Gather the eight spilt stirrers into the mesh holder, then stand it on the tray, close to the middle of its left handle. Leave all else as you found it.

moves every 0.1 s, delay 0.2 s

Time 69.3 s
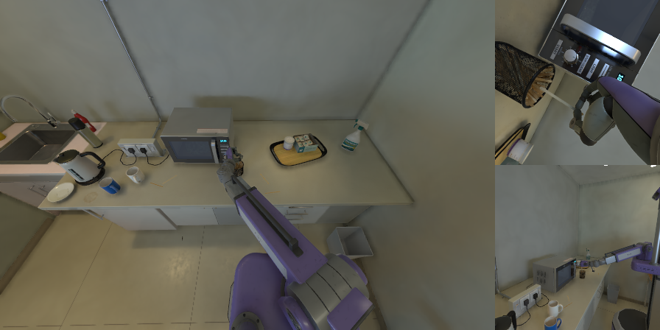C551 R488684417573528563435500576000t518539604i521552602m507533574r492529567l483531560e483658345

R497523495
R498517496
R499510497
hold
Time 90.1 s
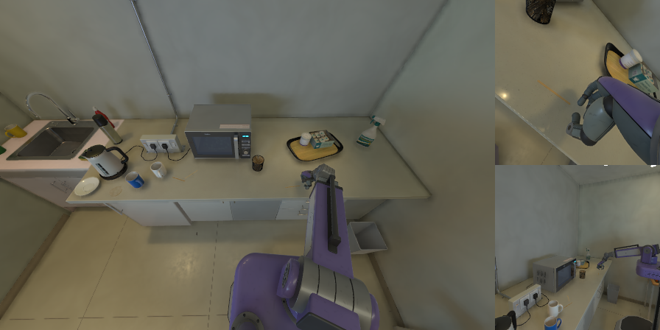C551 R584708378502598480487520597003t518532604i518564605m506536587r491531578l481532570e581646339

R488523508501500500500
R489523507
R493519504
R497513502
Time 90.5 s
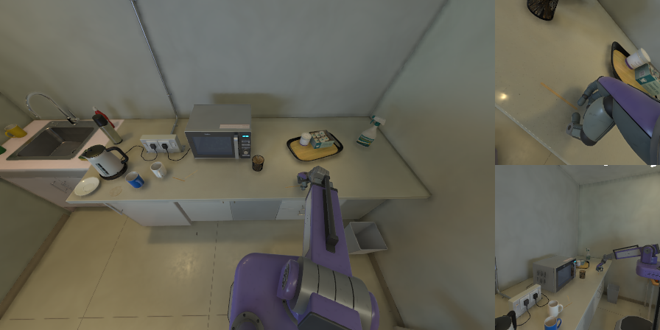C551 R579716381503598481487519597003t518532604i518564605m506536587r491531578l481532570e577653342

R499509500
hold
Ri499504504
Ri499506506
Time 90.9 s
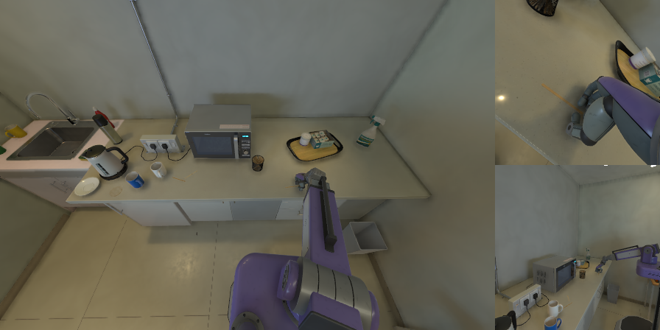C551 R579719382502598482487518597001t518532604i519560601m506536587r491531578l481532570e577655343

Ri498507506
Ri498508507
Rt500503500i499501504
Rt500505500i500499503
Ri500498503
Rt500505500i500498503
Ri500498502
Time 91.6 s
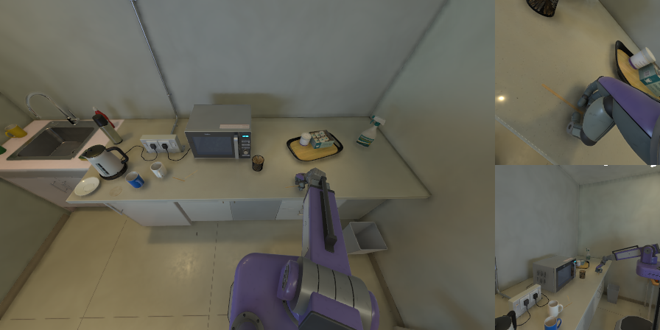C551 R578719382502598482487518598000t517535604i520557601m506536587r491531578l481532570e577656343

Ri500498502
Rt501503501i500498502
Rt501504501
hold
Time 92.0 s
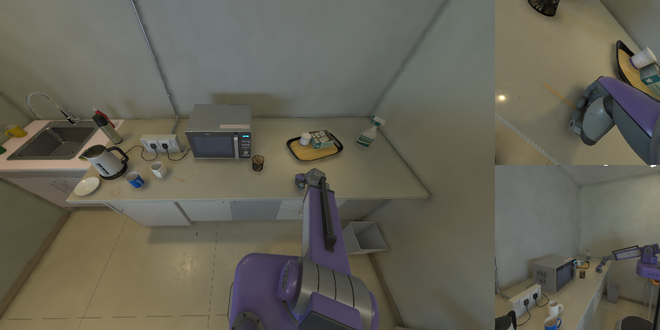C551 R578719382502598482487519597000t517538603i520553601m506536587r491531578l481532570e577656343

Rt501501500i500499500m500500499l501500500
Rt501503499i500498499m500499496r501499496l501500497
Rm500498496l502499496
R501502499i501497499m500498496r500499496
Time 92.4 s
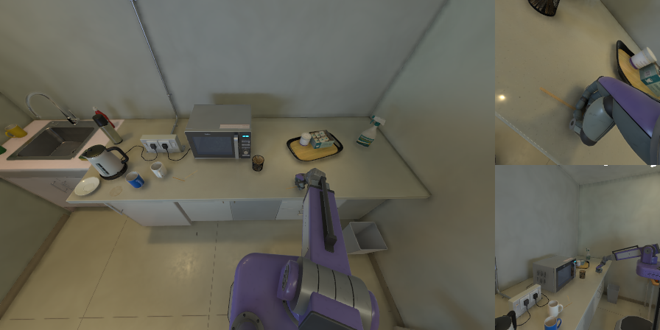C551 R578719382502598482487519597000t517539603i520552601m506536587r491531578l482532570e577656343

R501498500m500498496r500499496l502499496
R500493500m500498496r500499496l501499496
R500487499t500504498m500499496r500499496
R500482499m500499496r500499496l501500498
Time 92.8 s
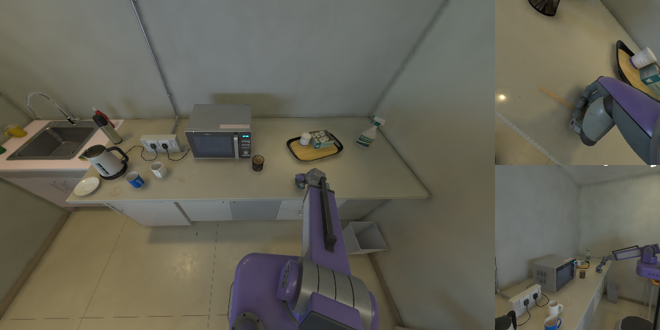C551 R579719382502598481487519597000t518539604i521552602m506534581r492530574l483531565e577655343

R501477499r500499496l501501498
R501480500m500500497
R501488499
hold
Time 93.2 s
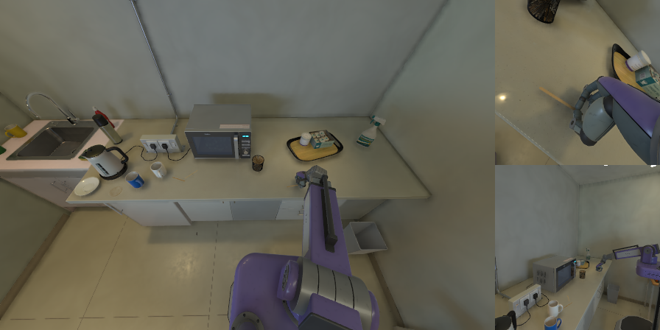C551 R578711381502598481487519597000t517539604i521551602m506532577r492529570l484531561e577648342

Rm500500498r500500497
R500500500
hold
hold
hold
R500500500
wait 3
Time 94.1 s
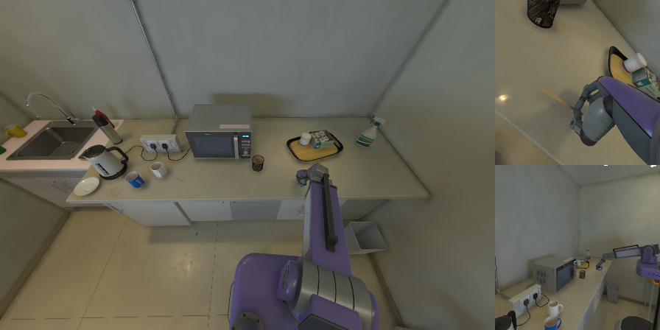C551 R578710382502598481487519597000t517539604i521551602m506533574r492529568l484531560e577648342

R498497501501499498500
R494493504503498496500
R488486511505496492500
R482479519507494488500
R475474526509492485500
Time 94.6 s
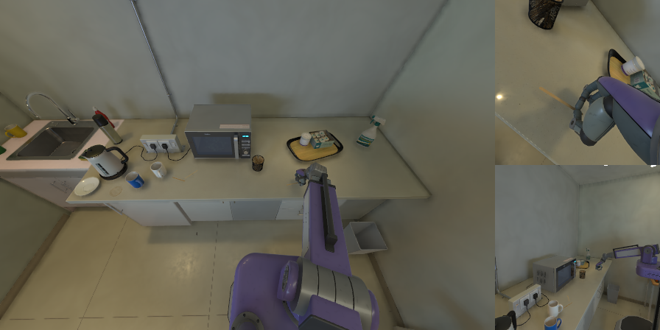C551 R576707384508598485486517598000t517539604i521551602m506533574r492529568l484531560e573646342

R470473530510492484500
R467473530510492484500
R466474528510491484500
R465475524510491484500
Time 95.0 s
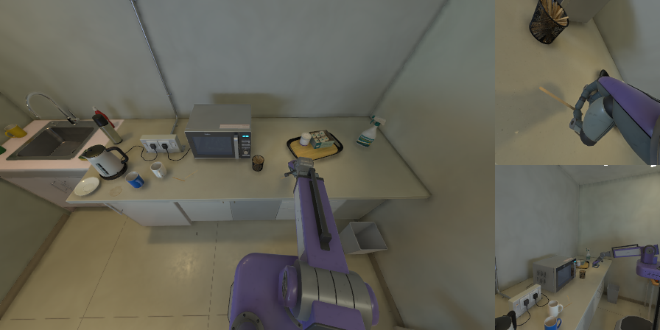C551 R566697396530595499478509597000t517539604i521551602m506533574r492529568l484531560e557640346

R465476521510491484500
R467478518510491484500
R469479516510491484500t501505497
R471480514510491484500
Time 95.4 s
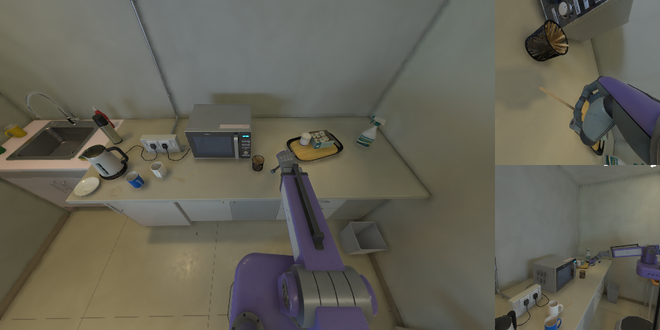C551 R554688404548587513468503595000t517539604i521551602m506533574r492529568l484531560e545637348

R473481512511491484500
R475483510511491484500
R476484509510491484500
R477486511510491483500
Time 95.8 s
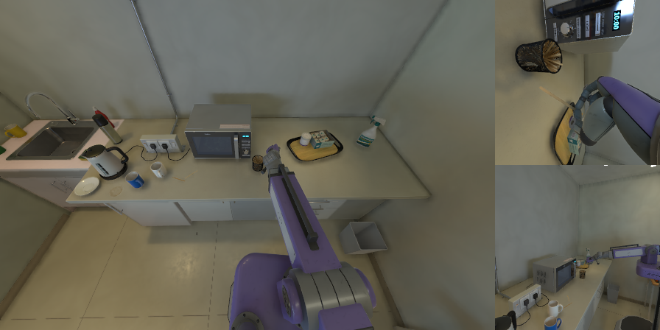C551 R543680411563571531457498590000t517539604i521551602m506533574r492529568l484531560e531637347

R477488514510491483500
R476491520510491483500
R475494525510492484500
R477501524509493486500
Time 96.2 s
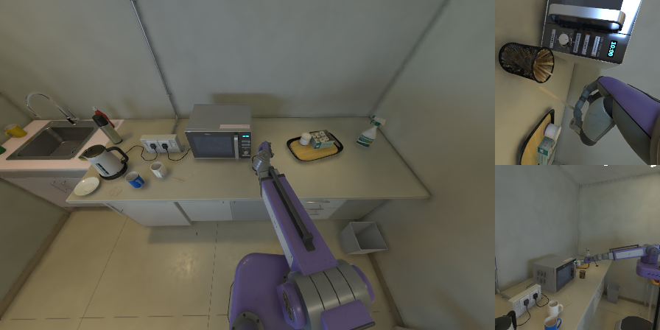C551 R533674418573547549445498583000t517539604i521551602m506533574r492529568l484531560e519641347

R480509519507494488500
R485517511505495492500
R489524503503497495500
R493528497
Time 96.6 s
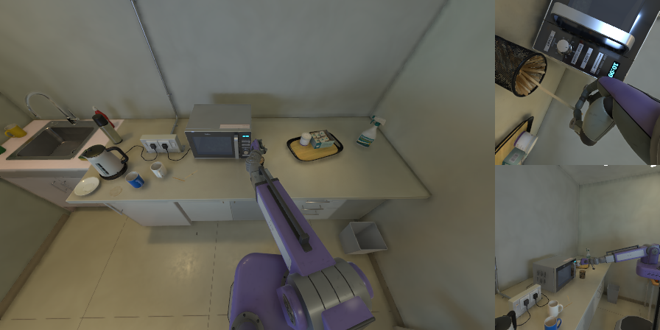C551 R524676426575529559438500579000t517539604i521551602m506533574r492529568l484531560e512650352

R496529494
R497528493
R497525494
R497518495
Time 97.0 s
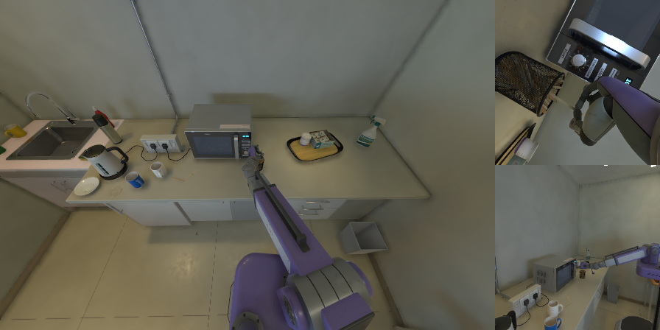C551 R521687425575527560437500578000t517539604i521551602m506533574r492529568l484531560e510661351

R498511497
R500505498
hold
hold
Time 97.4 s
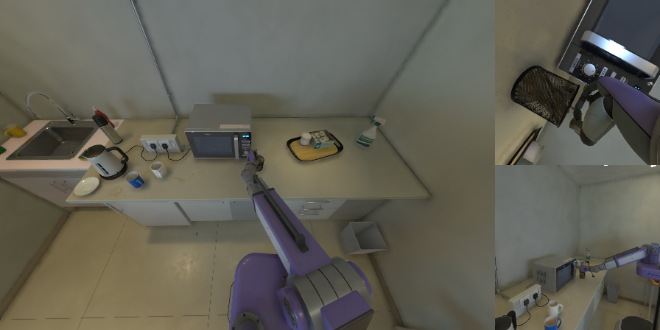C551 R520693424575527560437500578000t518539604i521551602m506533574r492529568l484531560e509665351

hold
hold
hold
R502498499
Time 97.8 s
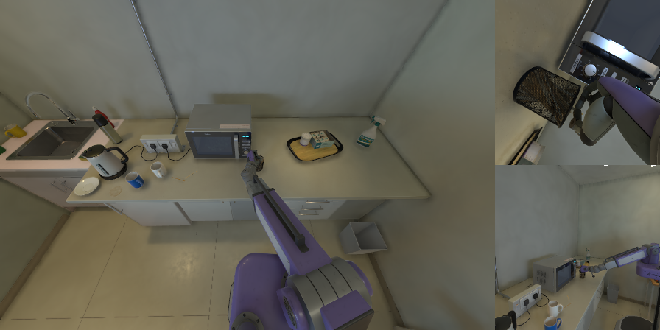C551 R520693423575528560437500578000t518539604i521551602m506533574r492529568l484531560e509665351

hold
hold
hold
hold
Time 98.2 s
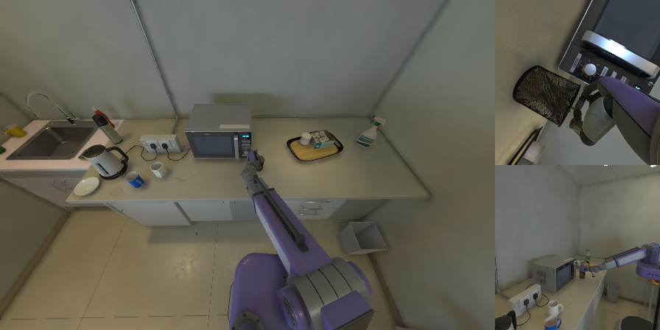C551 R521693423575528560437500578000t518539604i521551602m506533574r492529568l484531560e509665351

Rt501503499i500499500r500500499l500500501
Rt501500500i500501500r500500501l499500500
Rt500499500r500500499l501500500
Rt500498500i500502500m500500502r500500502l500500502
